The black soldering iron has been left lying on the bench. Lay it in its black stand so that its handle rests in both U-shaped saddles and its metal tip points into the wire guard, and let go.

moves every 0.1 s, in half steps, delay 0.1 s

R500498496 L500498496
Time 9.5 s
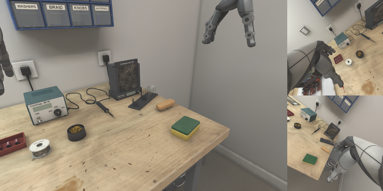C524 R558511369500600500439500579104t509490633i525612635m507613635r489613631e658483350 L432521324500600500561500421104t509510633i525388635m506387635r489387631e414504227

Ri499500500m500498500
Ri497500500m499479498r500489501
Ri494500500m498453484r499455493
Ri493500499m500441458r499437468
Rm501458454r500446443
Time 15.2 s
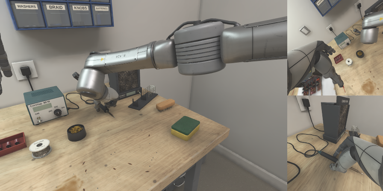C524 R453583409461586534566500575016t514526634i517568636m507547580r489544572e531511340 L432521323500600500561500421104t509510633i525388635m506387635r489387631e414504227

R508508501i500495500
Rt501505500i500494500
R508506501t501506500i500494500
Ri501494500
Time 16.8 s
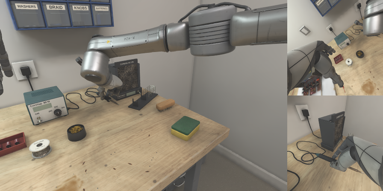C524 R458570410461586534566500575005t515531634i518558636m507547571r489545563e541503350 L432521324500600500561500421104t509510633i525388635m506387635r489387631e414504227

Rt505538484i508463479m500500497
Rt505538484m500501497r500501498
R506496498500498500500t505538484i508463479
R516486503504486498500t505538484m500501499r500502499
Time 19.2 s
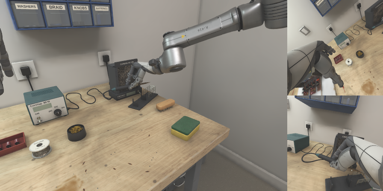C524 R484561420440580497443460572006t515531634i518557636m507548568r489547560e596487370 L432521324500600500561500421104t509510633i525388635m506387635r489387631e414504227

R527506512508462507500t505538484e470490496
R527508510508462507500t505538484e464506500
R527508510507462508500t505538484e460520499
R526512508504460506500t505538484e450534497
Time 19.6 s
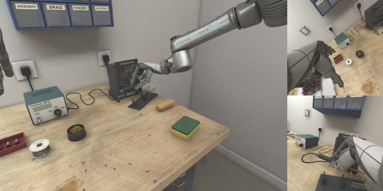C524 R489562422439578486430454555006t515531634i518557636m507548568r489547560e591487370 L432521324500600500561500421104t509510633i525388635m506387635r489387631e414504227

R527516510502462504500t505538484e440546494
R527518510500468502500t505538484e439554490
R528518508500474500500t505538484e443560488
R518510503500484500500t505538484
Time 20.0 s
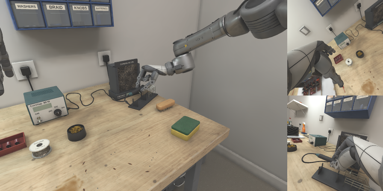C524 R495566424442577473420453536006t515531634i518557636m507548568r489547560e581495369 L432521324500600500561500421104t509510633i525388635m506387635r489387631e414504227

Rt505538484
Rt505538484
Rt505538484
Rt505538484
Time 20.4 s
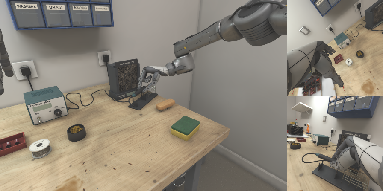C524 R496567424443577471419453534006t515531634i518557636m507548568r489547560e580498368 L432521324500600500561500421104t509510633i525388635m506387635r489387631e414504227

R500496496t505538484
R500502496t504538484
R498510496500502500500t504538484
R498518494t504538484
R500522494t504538484
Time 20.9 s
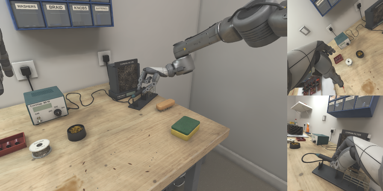C524 R495570424443577471419453535006t515531634i518557636m507548568r489547560e579500368 L432521324500600500561500421104t509510633i525388635m506387635r489387631e414504227

R502520496t504538484
R502514496t504538484
R500508494t504538484
Rt504538484
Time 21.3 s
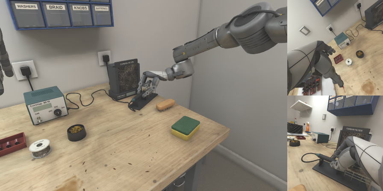C524 R495574424443577471419453535006t515531634i518557636m507548568r489547560e577503367 L432521324500600500561500421104t509510633i525388635m506387635r489387631e414504227

Rt504538484
R502496496t504538484
Rt504538484
Rt504538484
Rt504538484
Rt504538484
R501494492t504538484
Rt504538484
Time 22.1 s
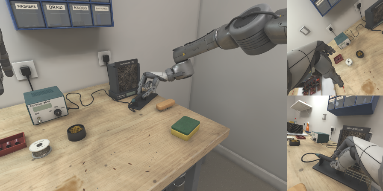C524 R495574424443577471419453535006t515531634i518557636m507548568r489547560e577503367 L432521324500600500561500421104t509510633i525388635m506387635r489387631e414504227

Rt504538484
Rt504538484
Rt504538484
R500498496t503529490i506471486
R500502496t501510498i502490497
